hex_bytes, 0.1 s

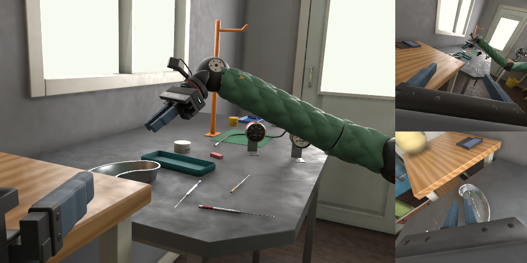R -96 163 815, -66 56 -51, -60 1 80, 15. L -138 98 238, 2 8 100, 100 -5 -2, 110. Camera 305, 1 21 98, 100 -4 0

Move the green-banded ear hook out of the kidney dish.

7EE8A48DD8477C57B2DC78008007FF800800800000
